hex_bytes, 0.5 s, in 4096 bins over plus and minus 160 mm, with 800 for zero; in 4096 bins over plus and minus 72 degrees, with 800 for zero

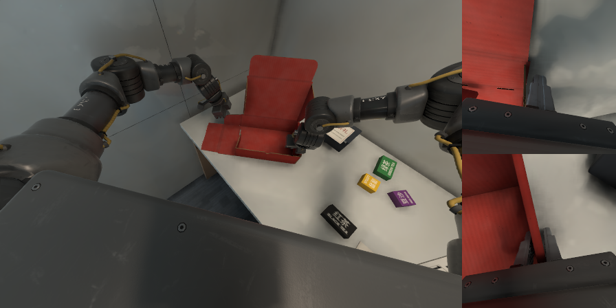R 293 580 386, 20 90 39, 97 -14 -18, 18. L -9 573 551, 39 92 8, 16 -15 98, 0. Base. Camera 608, 0 86 51, 100 0 0

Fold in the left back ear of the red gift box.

800800800800800800DED66A55984D79172483CFFF800800800
